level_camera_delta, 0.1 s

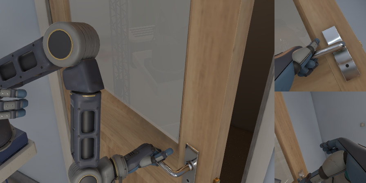R -215 276 421, 66 37 66, 75 -22 -62, 81, tips 13 -10 103, 18 89 104, 3 90 105, -11 90 102. L 73 622 591, 81 57 9, -45 72 -52, 0, tips 48 -83 66, 19 -35 53, 4 -36 48, -10 -39 54. Camera 1611, 0 55 84, 100 1 0

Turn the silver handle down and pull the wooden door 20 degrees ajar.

R500500500 L495498498499501500500t504502501i500470535m500472542r499476534
